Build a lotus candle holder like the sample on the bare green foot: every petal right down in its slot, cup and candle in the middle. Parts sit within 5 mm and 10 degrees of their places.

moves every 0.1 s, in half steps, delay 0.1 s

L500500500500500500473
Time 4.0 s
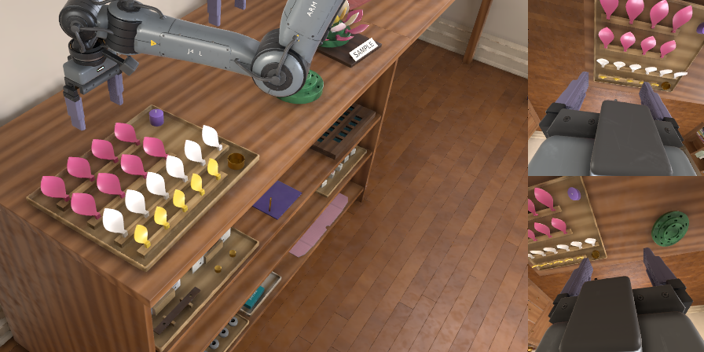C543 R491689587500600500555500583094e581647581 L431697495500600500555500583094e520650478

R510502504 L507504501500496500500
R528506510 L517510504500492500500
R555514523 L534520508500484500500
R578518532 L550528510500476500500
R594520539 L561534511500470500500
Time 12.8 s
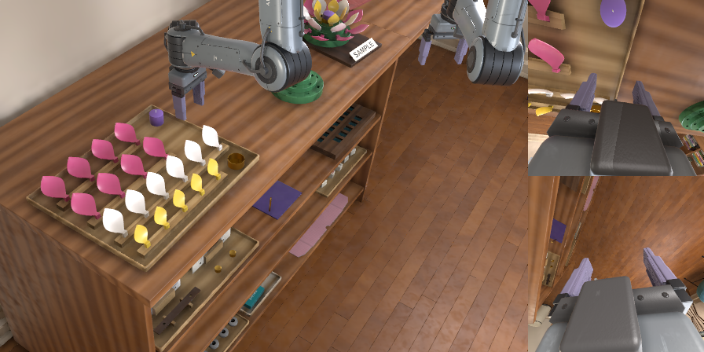C543 R636727610500600500599500515094e631668519 L465750564505600498552499585067e523670511

L432502414
L441502427497500497500
L457506444
L474508468
L487506484
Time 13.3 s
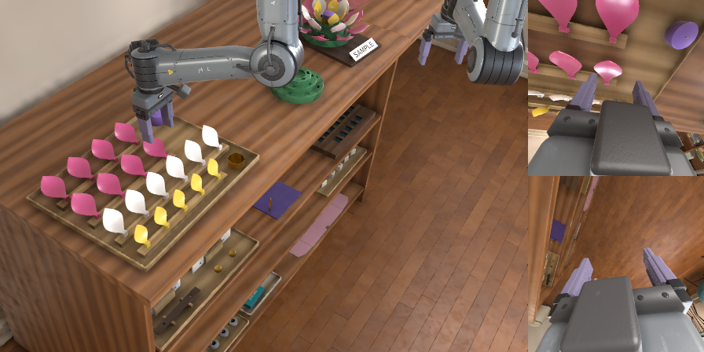C543 R636727610500600500599500515094e631668519 L450751545508600496553499585067e518672515

hold
hold
hold
L497514499
L497528499
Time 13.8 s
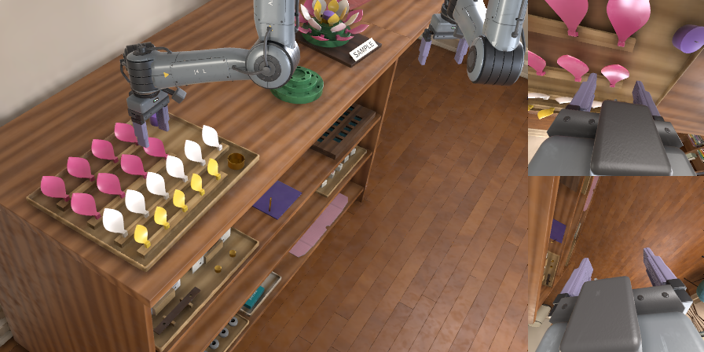C543 R636727610500600500599500515094e631668519 L449752543507600496553500585067e517672513

L499538498
L500542500
L500534500
L500522500500500500500
hold
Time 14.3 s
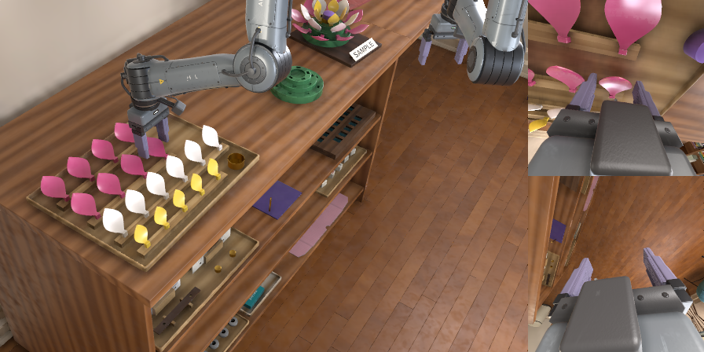C543 R636727610500600500599500515094e631668519 L449761543508600495553500585067e511670507

L500502500
hold
hold
L500500500500500500480
hold
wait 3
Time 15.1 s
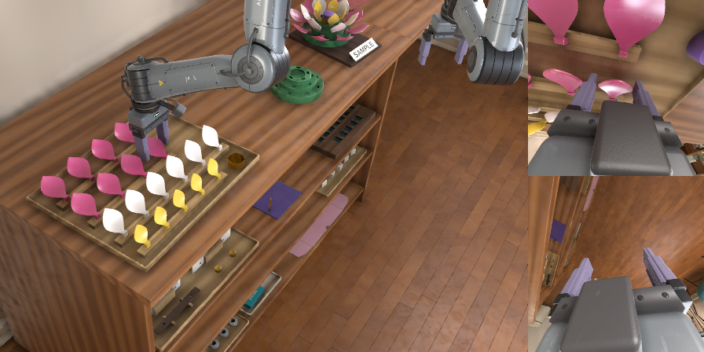C543 R636727610500600500599500515094e631668519 L449762543508600495552500585057e511670507

hold
L500490500
L501472502
L512458519500504500500
L537454547500508500500
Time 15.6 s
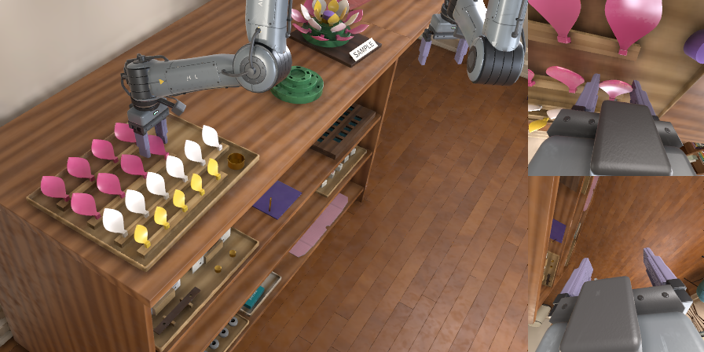C543 R636727610500600500599500515094e631668519 L449758544507600495553500585056e515671510

L558462576501510502500
L568474591502512504500
L572484596502516504500
L573490597503516501500
L574494599503514501500
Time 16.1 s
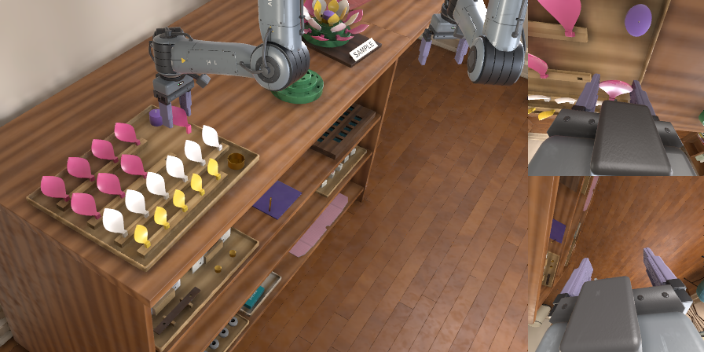C543 R636727610500600500599500515094e631668519 L466750566504600495563501578056e520670510

L575496601505514502500
L576496598505516502500
L575498597503516503500
L574498599503514503500
L574500599504514500500
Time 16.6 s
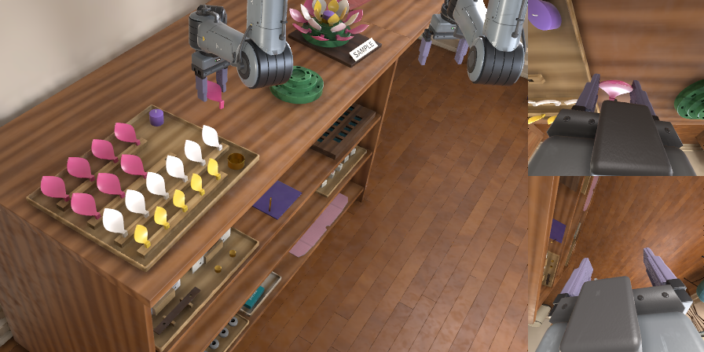C543 R636727610500600500599500515094e631668519 L486749594501600498573501568056e509672515

L574500599504516500500
L574500599503516503500
L574498599503514503500
L574498599504514500500
L576500598504514500500
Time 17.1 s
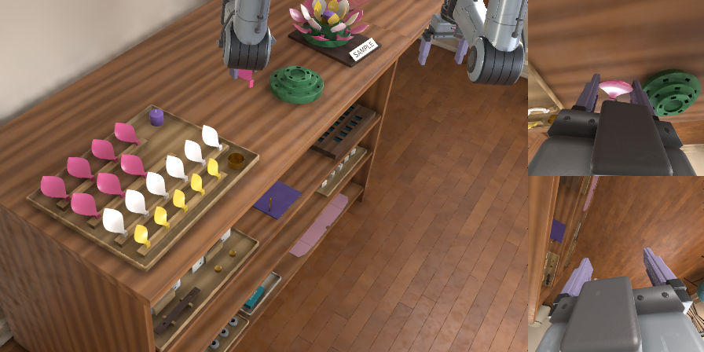C543 R636727610500600500599500515094e631668519 L506749621499600501582501557056e503674537

L576500598504516500500e502486603
L570498594504514500500
L561498585503512501500
L554504568503512501500
L545512555503510501500
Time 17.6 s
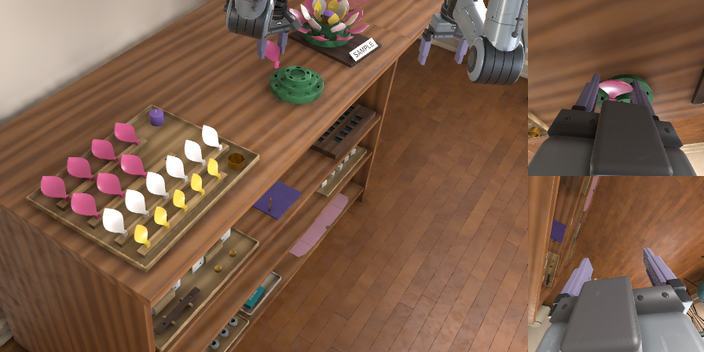C543 R636727610500600500599500515094e631668519 L525749647498600504589500546056e506668563

L528518536
L511520517502502499500
L501516502
L499508498
hold
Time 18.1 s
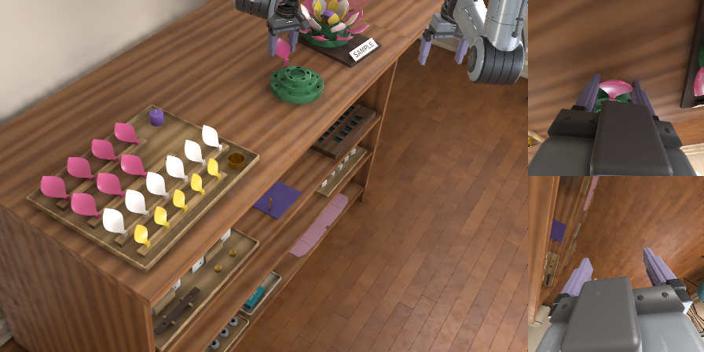C543 R636727609500600500599500515094e631668519 L530754653498600505590500543056e509665570

L500500500
hold
L499502498
L506504498500498500500
L507506495
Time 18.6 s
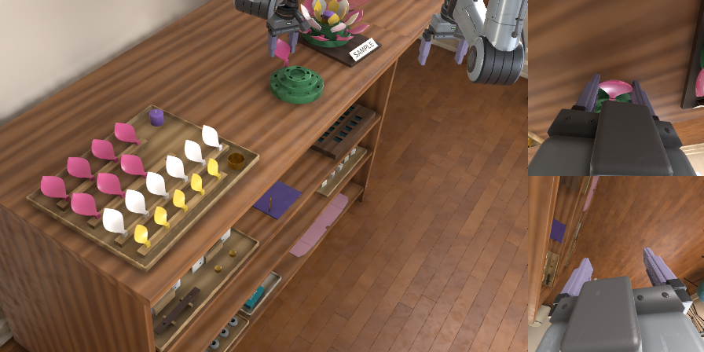C543 R636727610500600500599500515094e631668519 L530754653498600505590500543056e509665570

L503508497
L499508498
L500506500
L502508499
L500512500497500497500
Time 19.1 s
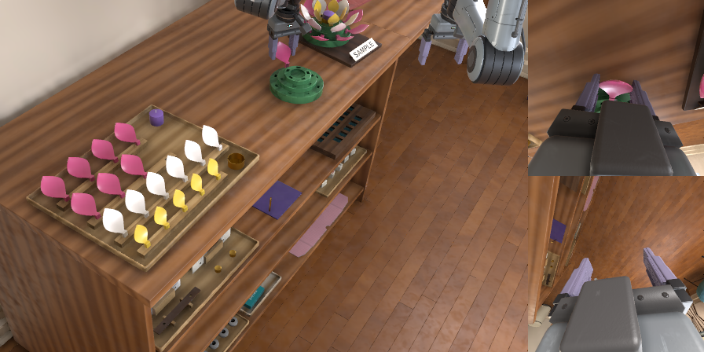C543 R636727610500600500599500515094e631668519 L531756652498600505590500544056e509665571

L502514499494500496500
L503512501495500498500
L502510499496500500500
L500510500
hold
